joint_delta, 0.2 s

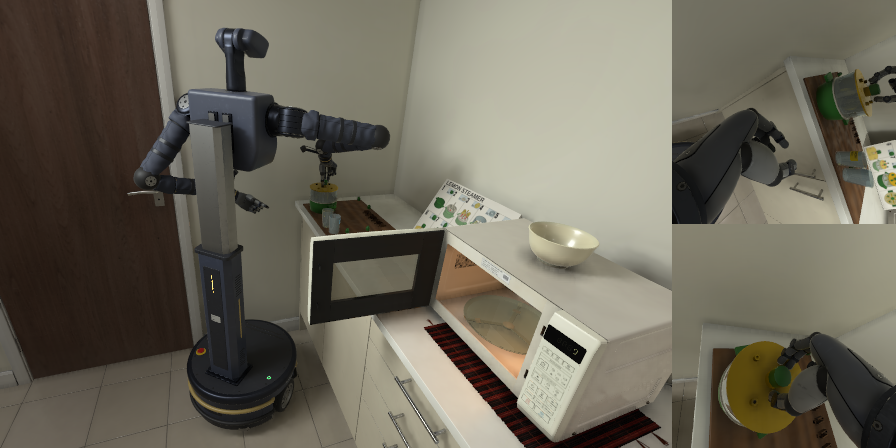R joints 77 61 -105 128 32 -62 78, 453 -206 164, -1 -1 -100, 99 12 -1, 41, tips 15 19 124, 24 75 125, 6 74 125, -10 41 65, -21 39 60. L joints -40 18 -19 118 61 -31 39, 240 8 62, -1 -98 -18, -84 -9 53, 10, tips 15 -30 124, 15 -64 125, 6 -44 74, -10 -40 66, -22 -39 59. Torso joints 905. Base. Camera -1109 -837 701, 86 30 -41, 36 -93 6

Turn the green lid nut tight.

R559543444459621704209501t500499500i500500500m500500500r501500501l500500500 L502501499497503501498500t500501501i500500499m500500500r500500499l500501500 T501 B500500500
